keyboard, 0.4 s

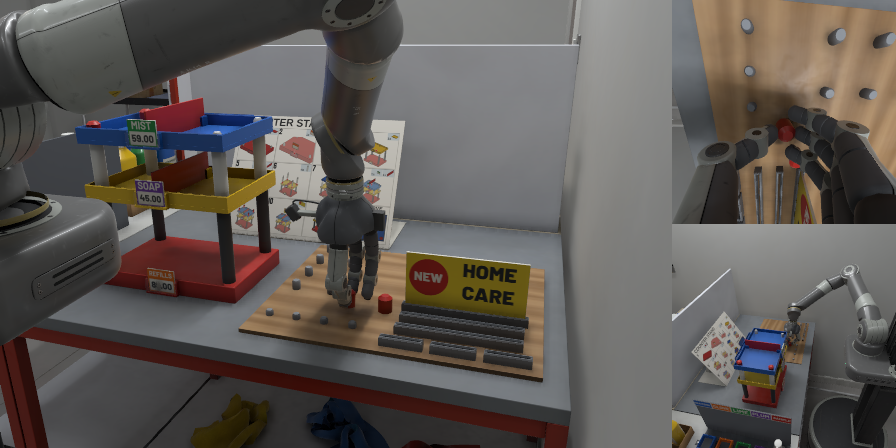R 14 439 917, 2 100 8, 33 -8 94, 20, tips 0 -19 174, 30 14 176, 0 24 179, -30 13 176. Base. Camera 491, 0 33 94, 100 1 0

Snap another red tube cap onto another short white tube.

> a22 r67 w8 x15 thumb 0 -6 3 index 0 3 2 middle 0 4 2 ring 0 3 2
